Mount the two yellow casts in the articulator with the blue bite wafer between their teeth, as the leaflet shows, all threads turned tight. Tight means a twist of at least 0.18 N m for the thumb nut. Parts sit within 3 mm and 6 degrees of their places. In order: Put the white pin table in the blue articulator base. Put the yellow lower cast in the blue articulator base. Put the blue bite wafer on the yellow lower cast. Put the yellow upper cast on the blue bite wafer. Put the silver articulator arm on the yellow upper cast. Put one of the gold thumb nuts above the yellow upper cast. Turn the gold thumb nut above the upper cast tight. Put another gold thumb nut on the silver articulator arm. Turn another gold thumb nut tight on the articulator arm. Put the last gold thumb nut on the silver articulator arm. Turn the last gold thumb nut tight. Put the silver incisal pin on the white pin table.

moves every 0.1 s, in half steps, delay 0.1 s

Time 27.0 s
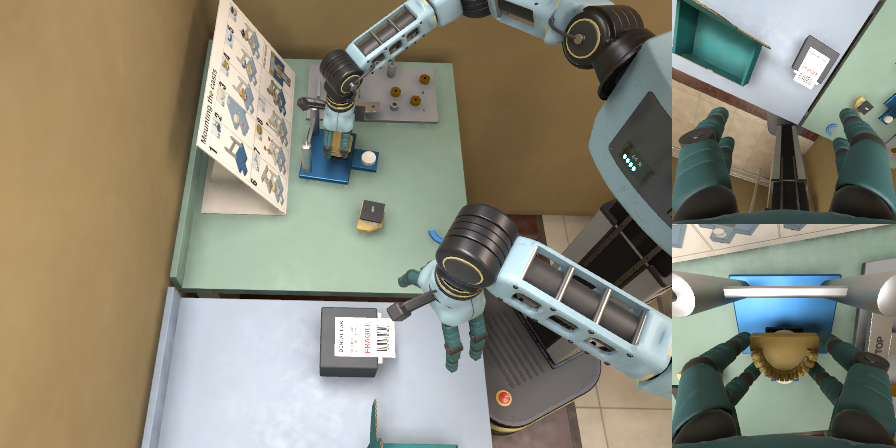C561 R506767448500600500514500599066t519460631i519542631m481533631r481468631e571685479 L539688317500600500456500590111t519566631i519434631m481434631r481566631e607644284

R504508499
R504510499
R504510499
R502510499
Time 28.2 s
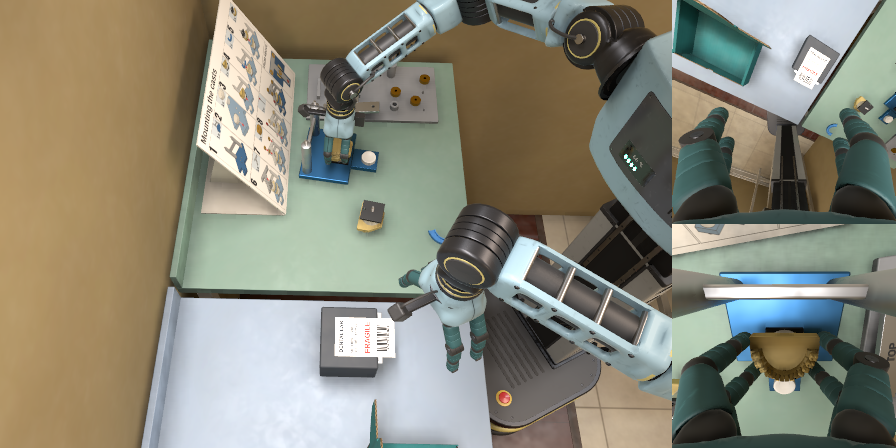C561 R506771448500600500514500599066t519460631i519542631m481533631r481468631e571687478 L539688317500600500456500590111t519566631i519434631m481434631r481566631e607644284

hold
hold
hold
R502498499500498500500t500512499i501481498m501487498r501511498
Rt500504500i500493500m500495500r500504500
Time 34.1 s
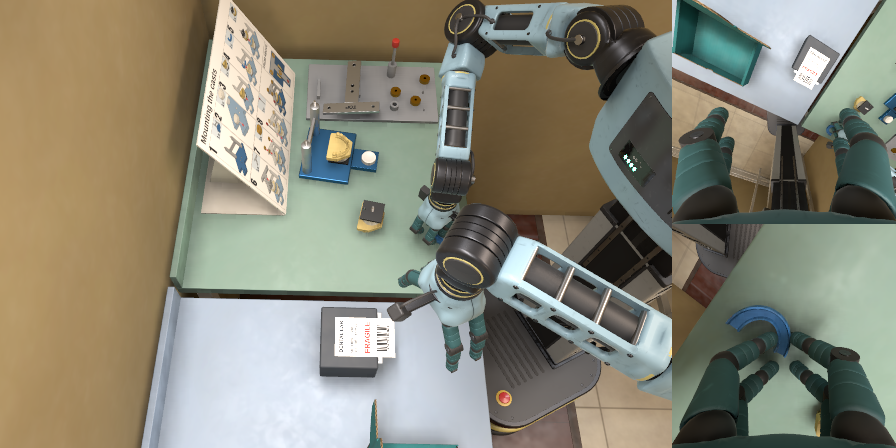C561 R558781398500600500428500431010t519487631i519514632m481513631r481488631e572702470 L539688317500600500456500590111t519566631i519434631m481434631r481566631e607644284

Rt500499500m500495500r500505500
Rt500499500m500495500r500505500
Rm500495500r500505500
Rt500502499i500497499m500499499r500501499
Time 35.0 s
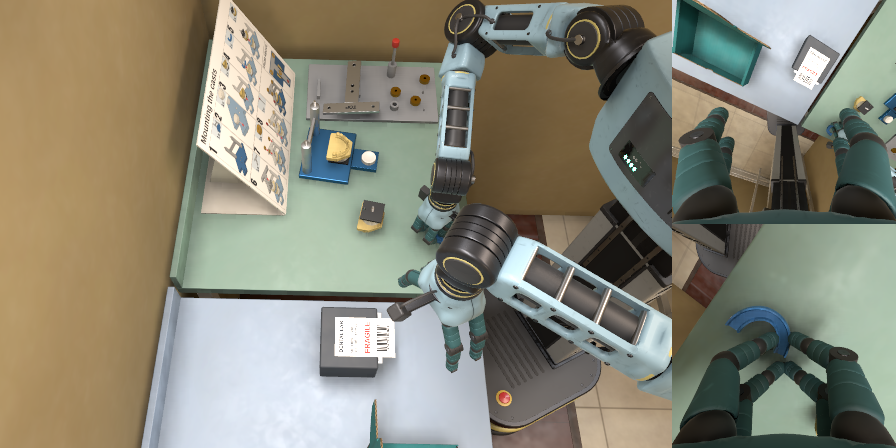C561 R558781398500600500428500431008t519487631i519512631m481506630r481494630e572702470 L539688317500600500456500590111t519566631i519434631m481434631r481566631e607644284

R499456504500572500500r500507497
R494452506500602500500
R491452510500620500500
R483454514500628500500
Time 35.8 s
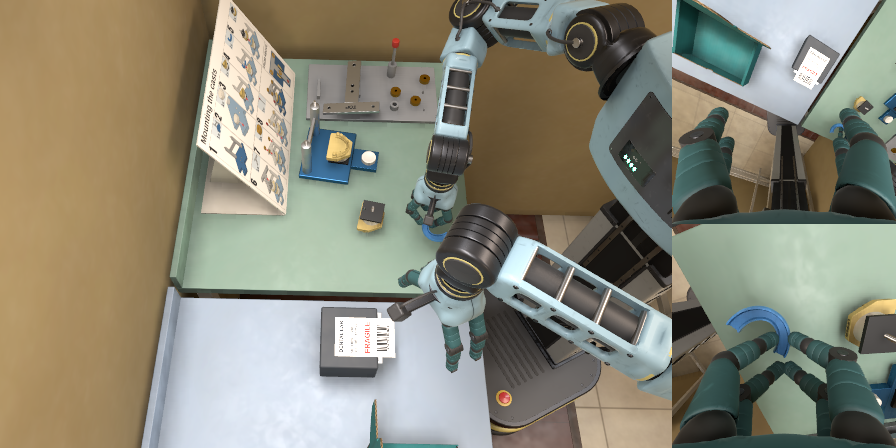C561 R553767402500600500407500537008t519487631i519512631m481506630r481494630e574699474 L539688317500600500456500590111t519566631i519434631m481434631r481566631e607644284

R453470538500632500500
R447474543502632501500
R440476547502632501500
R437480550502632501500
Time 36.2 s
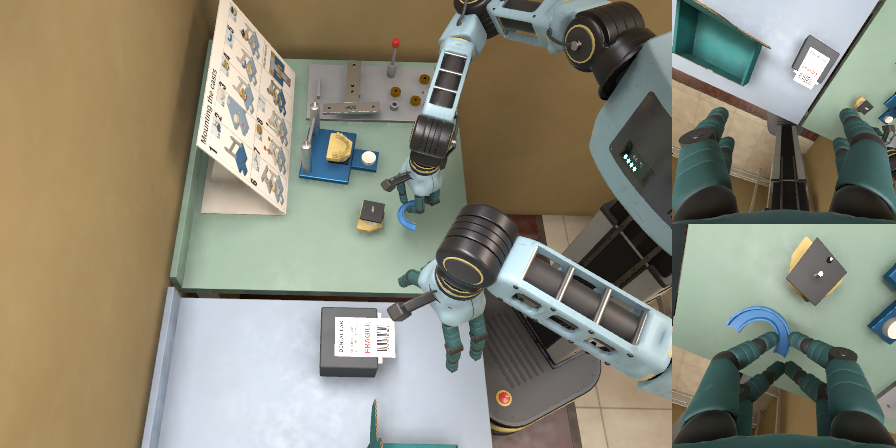C561 R544761409500600500471500596008t519487631i519512631m481506630r481494630e576694478 L539688317500600500456500590111t519566631i519434631m481434631r481566631e607644284

R436482552500632500500e508494509
R441486551502632501500e509504505
R441486549502632501500e508510500
R442486547502632501500e504514495
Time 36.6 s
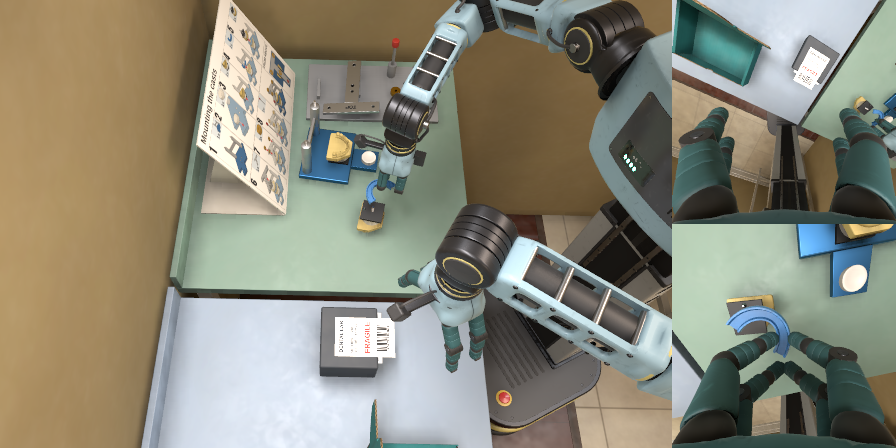C561 R533759417501600499539500592008t519487631i519512631m481506630r481494630e577693480 L539688317500600500456500590111t519566631i519434631m481434631r481566631e607644284

R431486554502632501500e500516492
R423486562502632501500e496520486
R420486564501632502500e491522481
R425488561501632502500e489524476
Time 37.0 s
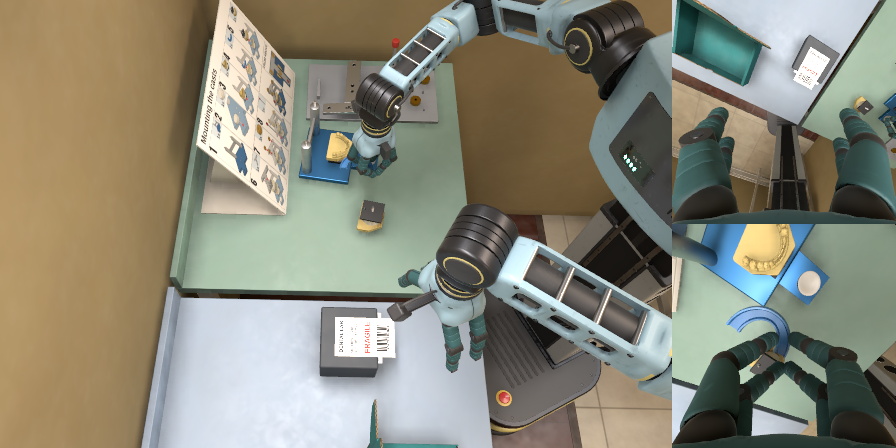C561 R519756428501600500596499527008t519487631i519512631m481506630r481494630e577696478 L539688317500600500456500590111t519566631i519434631m481434631r481566631e607644284

R434490553501632502500e487526473
R444494546502630501500e486528471
R459500533502626501500
R470502524502618501500
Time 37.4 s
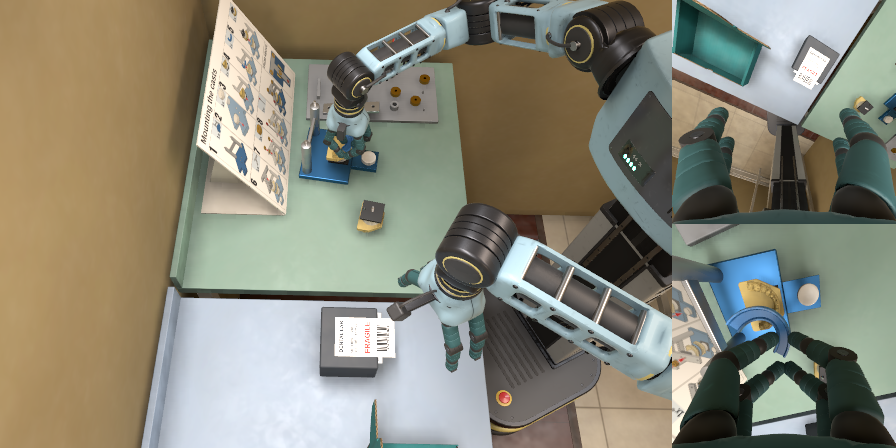C561 R509755436501600499591499459008t519487631i519512631m481506630r481494630e575699475 L539688317500600500456500590111t519566631i519434631m481434631r481566631e607644284

R481506515502594501500
R489508509502566501500
R496506505502536501500
hold
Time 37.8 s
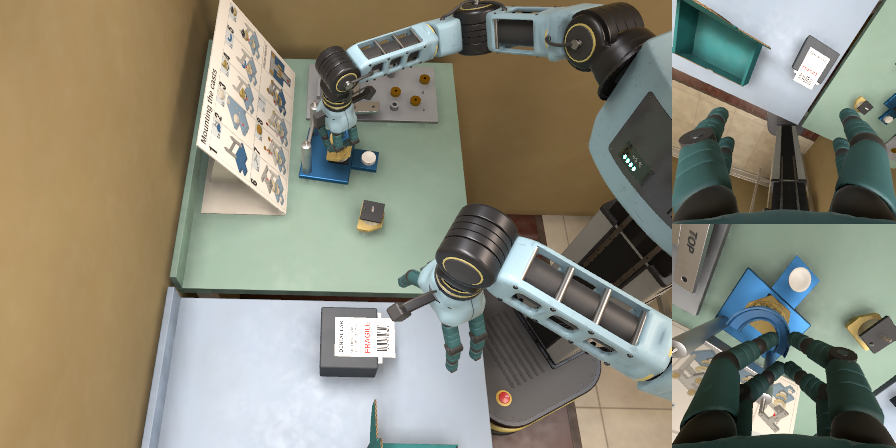C561 R504756440501600500549499413008t519487631i519512631m481506630r481494630e574703471 L539688317500600500456500590111t519566631i519434631m481434631r481566631e607644284

hold
hold
hold
hold
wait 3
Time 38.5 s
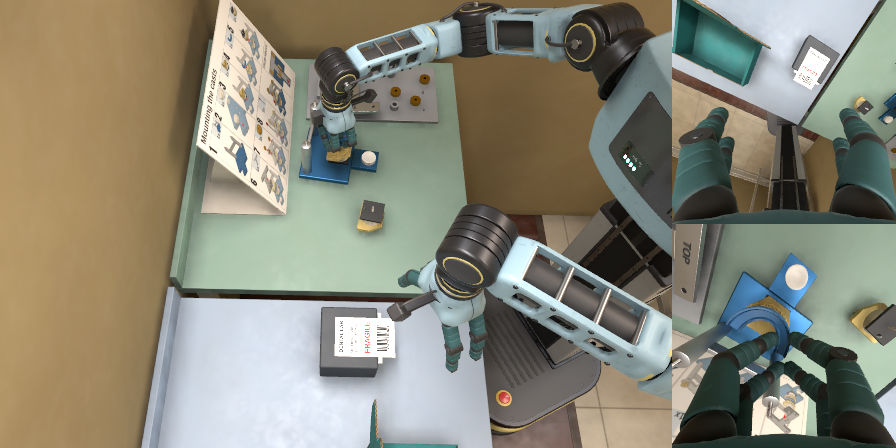C561 R504757440501600500546500411008t519487631i519512631m481506630r481494630e574703471 L539688317500600500456500590111t519566631i519434631m481434631r481566631e607644284

R502500499
R502504501499502502500
R502508501
R502510501499504502500
R502510499
R502512499
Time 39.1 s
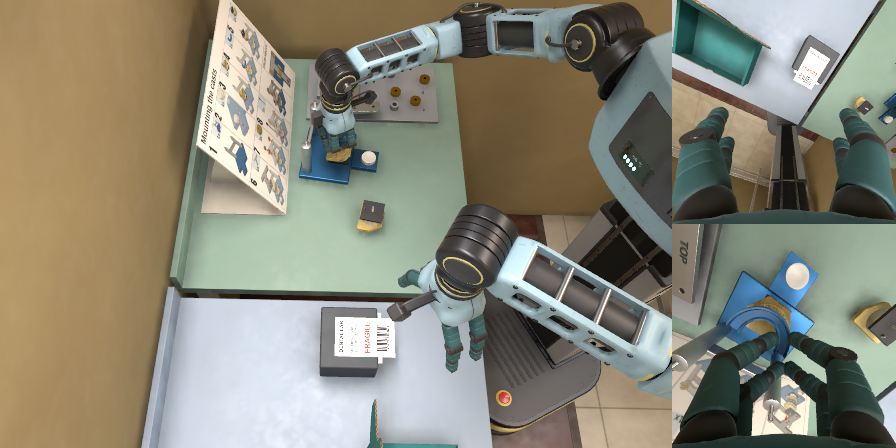C561 R503758441500600500544500410008t519487631i519512631m481506630r481494630e574704470 L539688317500600500456500590111t519566631i519434631m481434631r481566631e607644284

R502512499502502501500
R502512499
R502510499
R504510499
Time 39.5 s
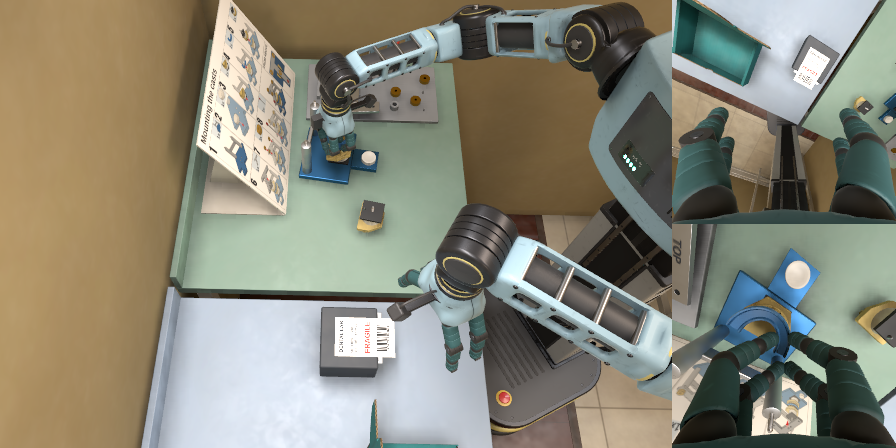C561 R503761441500600501543501410008t519487631i519512631m481506630r481494630e574705470 L539688317500600500456500590111t519566631i519434631m481434631r481566631e607644284

R504510501
R504512501
R502512499
R502510499
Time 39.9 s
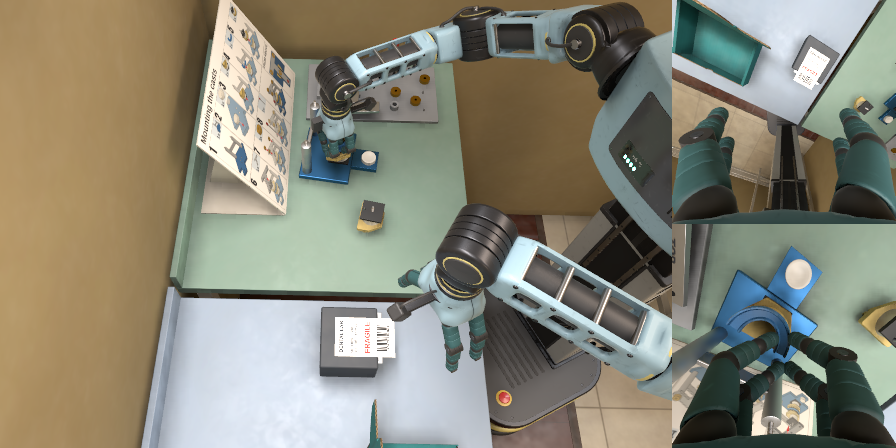C561 R503763441500600501543501410008t519487631i519512631m481506630r481494630e575705470 L539688317500600500456500590111t519566631i519434631m481434631r481566631e607644284

R502510499
R502510499
R504508499
R502504499
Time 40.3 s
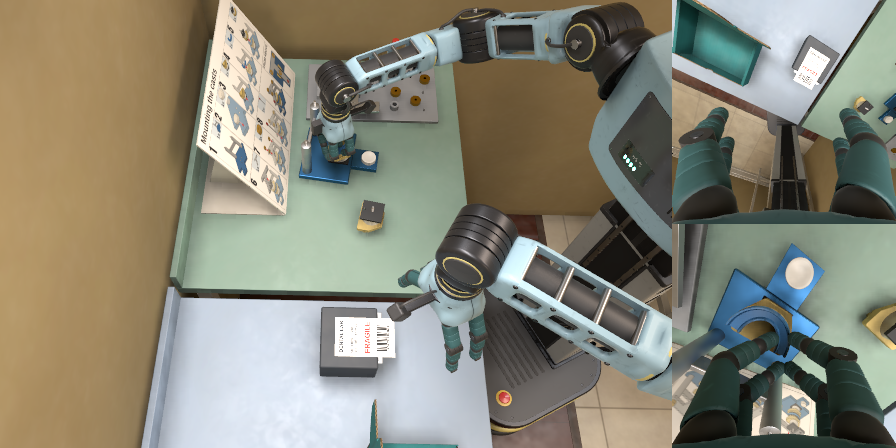C561 R503765441500600501543501410008t519487631i519512631m481506630r481494630e575706469 L539688317500600500456500590111t519566631i519434631m481434631r481566631e607644284

hold
R502498499
hold
hold
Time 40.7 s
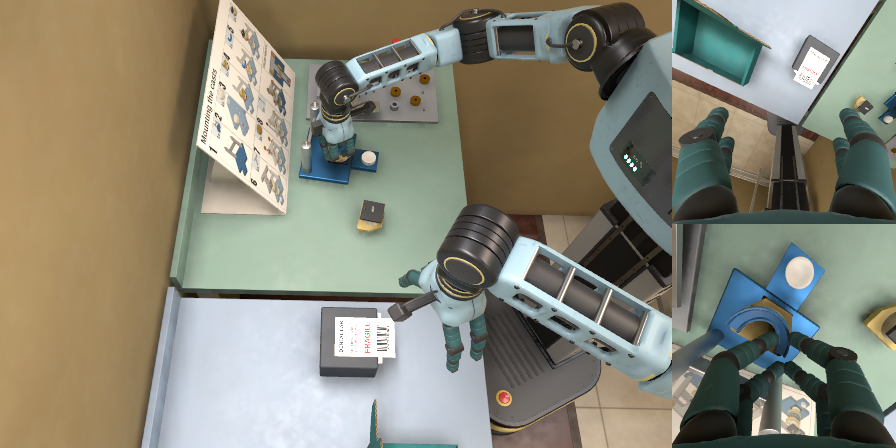C561 R503765441500600501543501410008t519487631i519512631m481506630r481494630e575706469 L539688317500600500456500590111t519566631i519434631m481434631r481566631e607644284

hold
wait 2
Rt500505498i500493497m500495497r500506497
R504498499500498500500t500502499i500498499m500498499r500502499
Rt500499500i500501500m500501500r500499500
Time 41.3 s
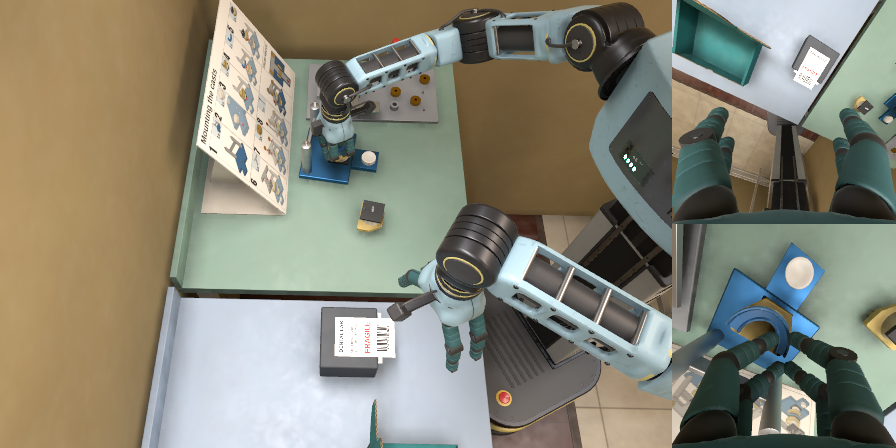C561 R503765441500600501543501410008t519487631i519512631m481506630r481494630e575706469 L539688317500600500456500590111t519566631i519434631m481434631r481566631e607644284

Rt500497500i500503500m500503500r500496500
R502498501499498502500t500495500i500505500m500505500r500495500
R502494501499496502500t500490500i500509500m500512501r500488501
R502480501t500494500i500507500m500511501r500489501
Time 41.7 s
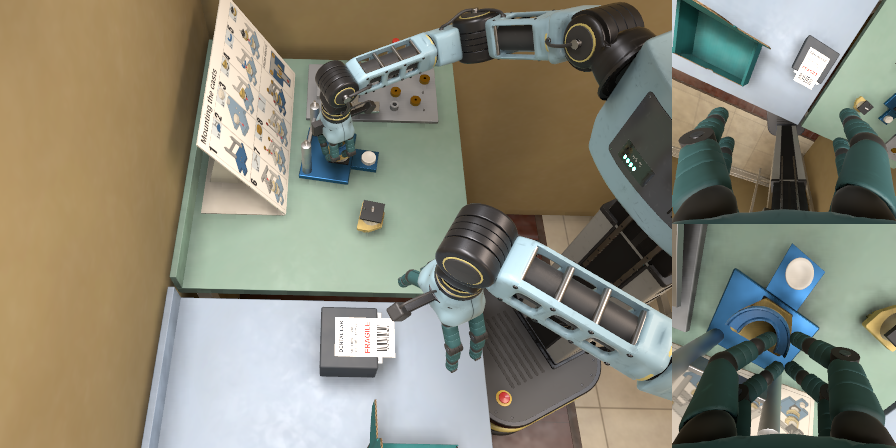C561 R503765441500600501545501411016t519483631i519516631m481510630r481490630e575706469 L539688317500600500456500590111t519566631i519434631m481434631r481566631e607644284

R502464499m500509501r500491501
R502458499500500500500i500501500r500495500
R502462499t500501500
R504476499
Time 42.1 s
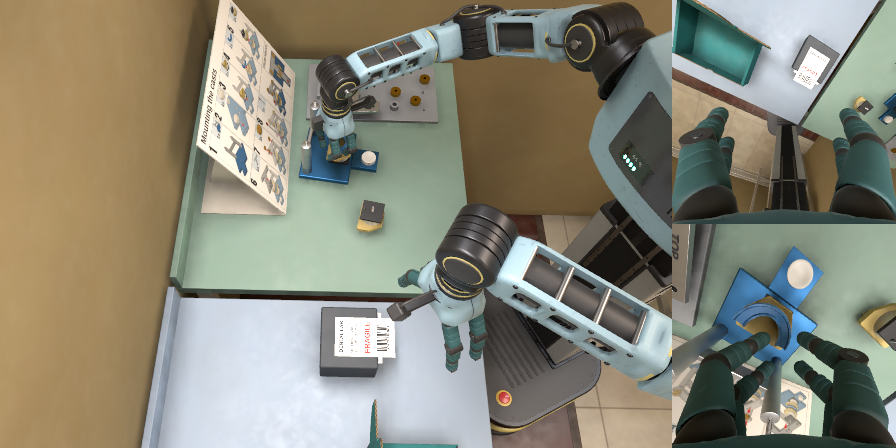C561 R503760441499600501546501411026t519478631i519521631m481520631r481480631e574704471 L539688317500600500456500590111t519566631i519434631m481434631r481566631e607644284

Rm500501500r500499500
hold
hold
hold
hold
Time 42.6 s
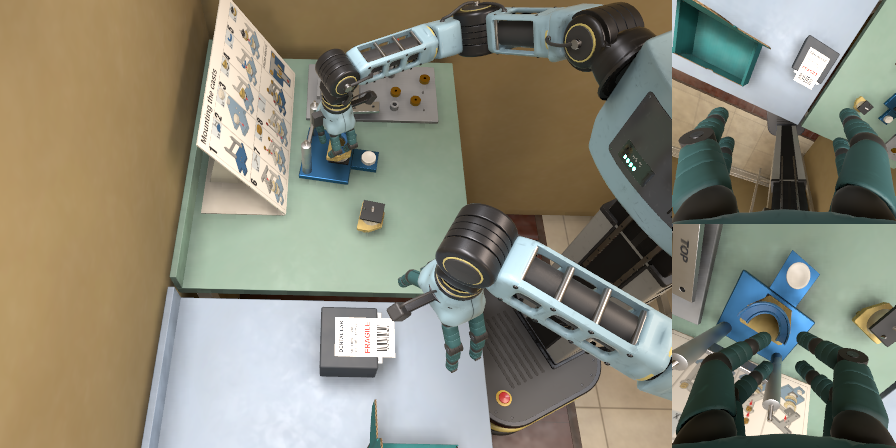C561 R503758441499600500546501411025t519479631i519521631m481521631r481479631e574703471 L539688317500600500456500590111t519566631i519434631m481434631r481566631e607644284

hold
R515496477500486500500t500488500i500512500m500512500r500488500
R529494454500468500500t500482500i500518500m500518500r500482500
R548494425500450500500
R561494403500440500500
R570494387500436500500
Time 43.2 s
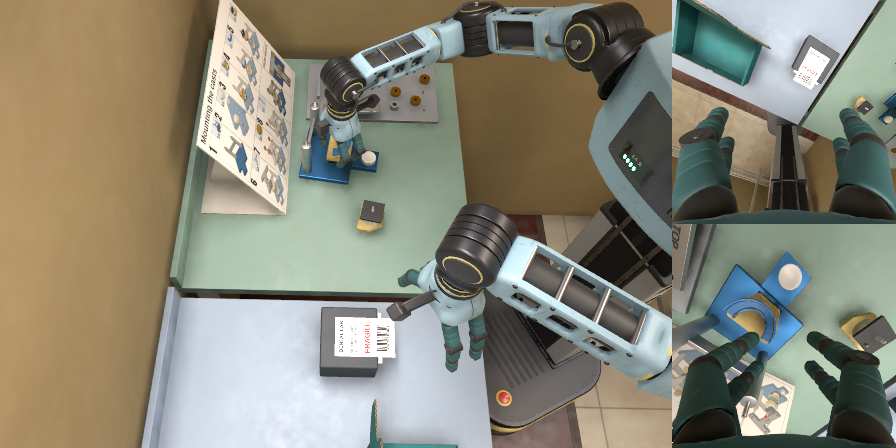C561 R507757434499600501559501419053t519464631i519534631m481534631r481466631e575703471 L538688317500600500456500590111t519566631i519434631m481434631r481566631e607644284

R571496382499434498500
R567502389499428498500e489524467
R559508401499424498500e490524465
R542512429498436499500
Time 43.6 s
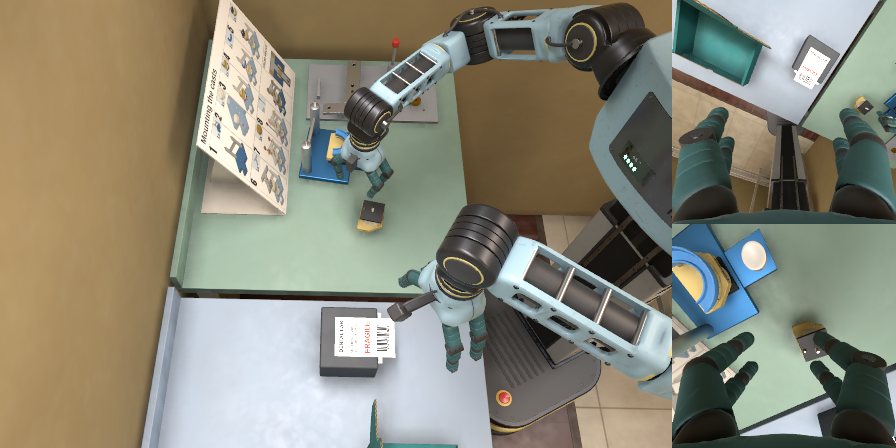C561 R518757415500600501585501448060t519461631i519538631m481538631r481462631e574706468 L539688317500600500456500590111t519566631i519434631m481434631r481566631e607644284

R527514458498454499500
R514510481498476499500
hold
hold
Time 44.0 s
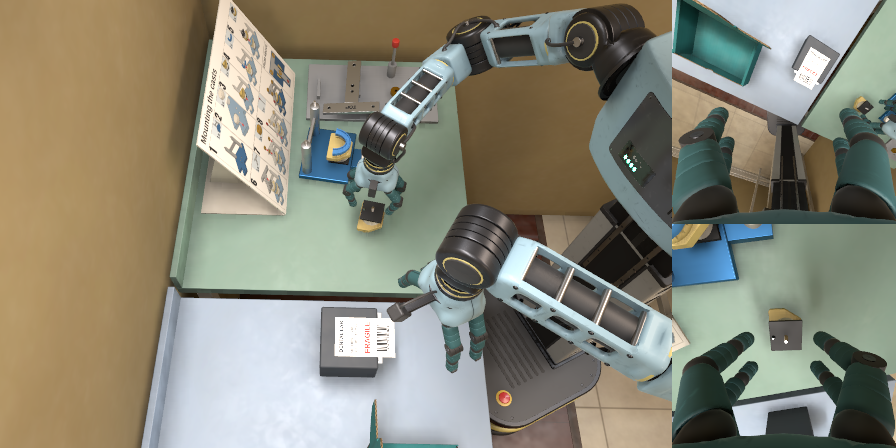C561 R524760406500600500598500478061t519461631i519539631m481538631r481462631e573708465 L539688317500600500456500590111t519566631i519434631m481434631r481566631e607643284

hold
hold
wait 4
R506526500
R508550500
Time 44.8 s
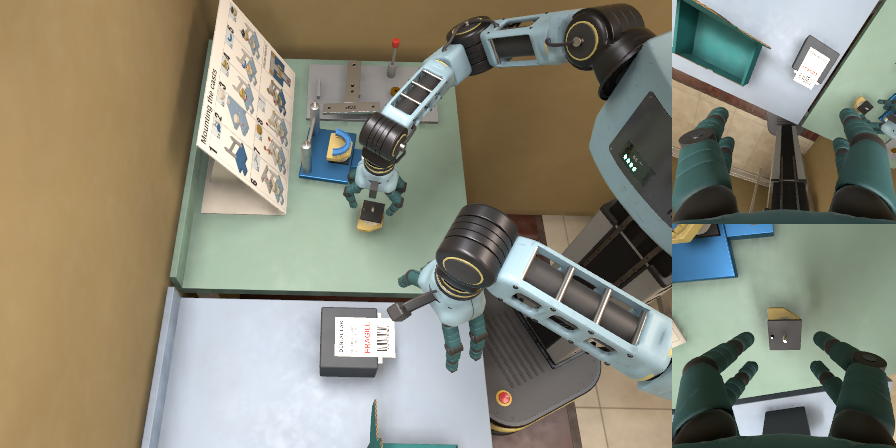C561 R524760405500600500598500478061t519461631i519539631m481538631r481462631e573708465 L539688317500600500456500590111t519566631i519434631m481434631r481566631e607643284

R508564500
R504558501
R504538501
hold
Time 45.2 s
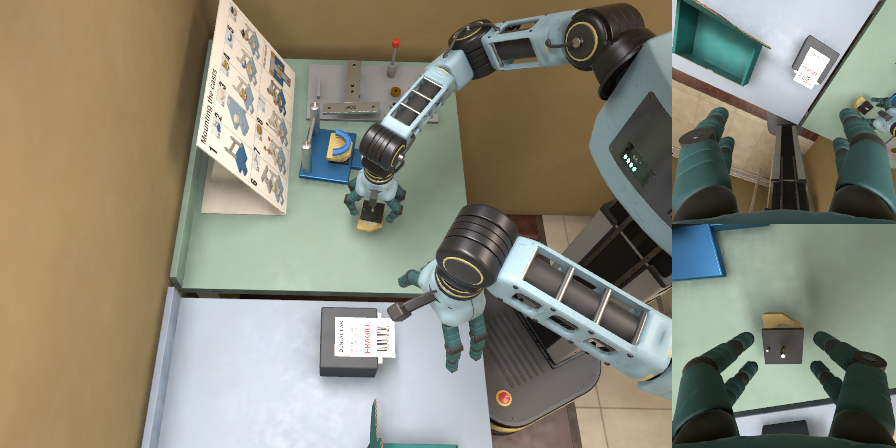C561 R525770406500600500598500478061t519461631i519539631m481538631r481462631e575711464 L539688317500600500456500590111t519566631i519434631m481434631r481566631e607643284

hold
R502498499
hold
Rt500506500i500494500m500494500r500506500
Rt500512500i500488500m500488500r500512500
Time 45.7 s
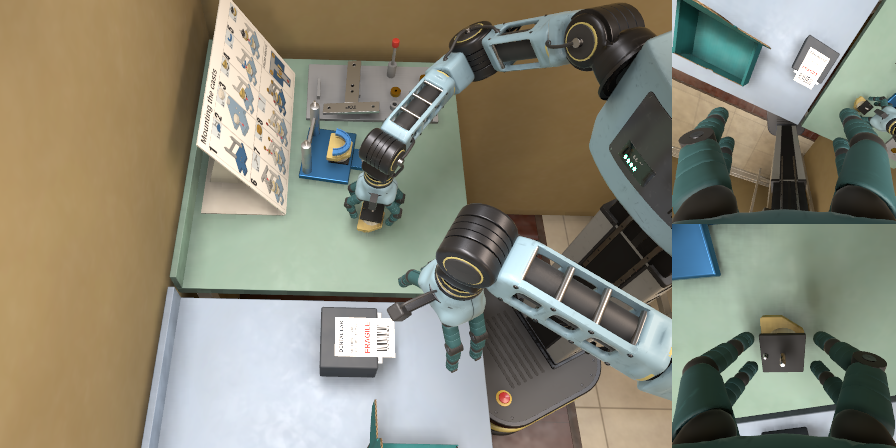C561 R525771406500600500598500478060t519461631i519538631m481538631r481462631e575711464 L539688317500600500456500590111t519566631i519434631m481434631r481566631e607644284

Rt500512500i500488500m500488500r500512500
Rt500504500i500496500m500496500r500504500
Rt500502500i500494499m500494499r500505499
Rt500509498i500484496m500484496r500515496
Rt500515496i500475493m500476493r500524493
Ri500477493
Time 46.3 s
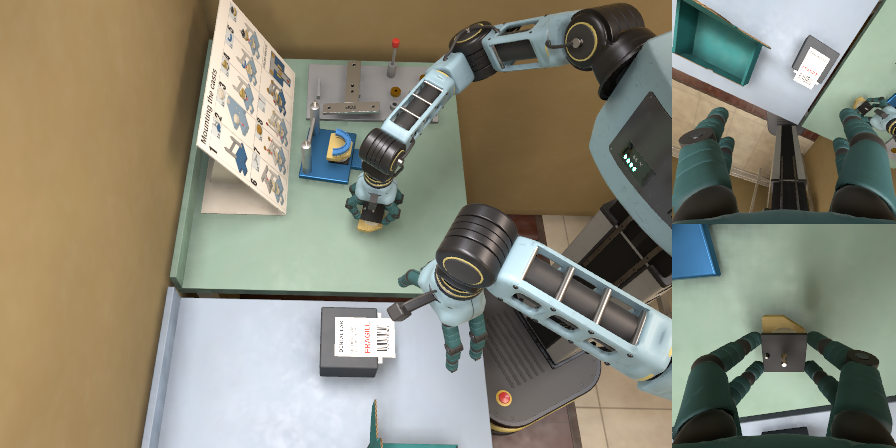C561 R525772406500600500598500478042t519471631i519529631m481529631r481471631e575711464 L539688317500600500456500590111t519566631i519434631m481434631r481566631e607644284

R502494501
R501472502
R500446508500498500500
R491420531500496500500
R479406556500494500500
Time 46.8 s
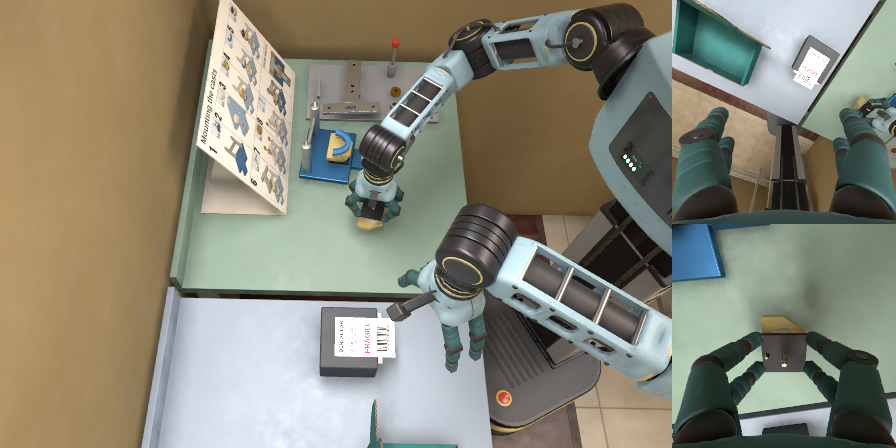C561 R524768406500600500598500478042t519471631i519530631m481529631r481471631e574710465 L538688317500600500456500590111t519566631i519434631m481434631r481566631e607643284

R466408586
R459420609500496500500e503438553
R453436621500496500500
R451446625502496501500
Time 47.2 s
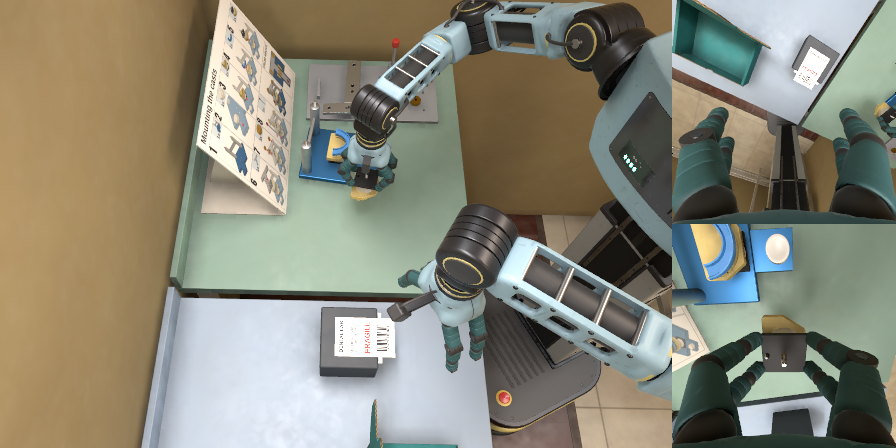C561 R518752422500600499598500481042t519471631i519530631m481529631r481471631e574697476 L539688317500600500456500590111t519566631i519434631m481434631r481566631e607644284

R453456621502496501500
R456466610502496501500
R468482586
R478496558502498501500
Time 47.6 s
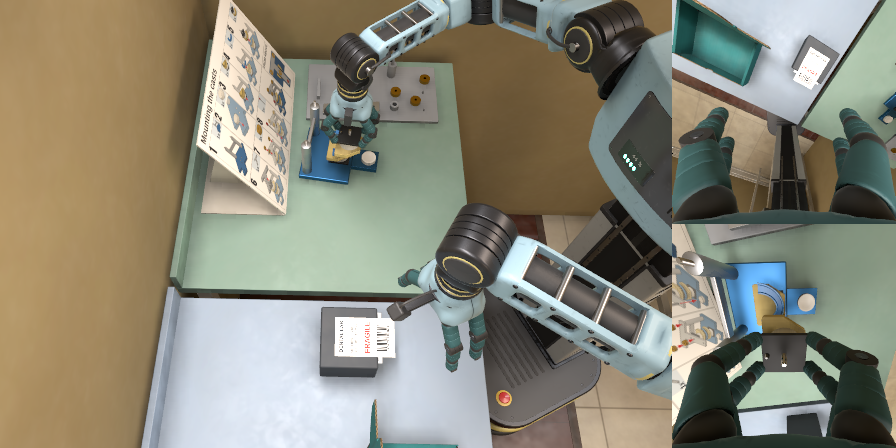C561 R509745442500600499599500484042t519471631i519530631m481529631r481471631e576687482 L539688317500600500456500590111t519566631i519434631m481434631r481566631e607644284

R491502531502498501500
hold
R503498503
hold
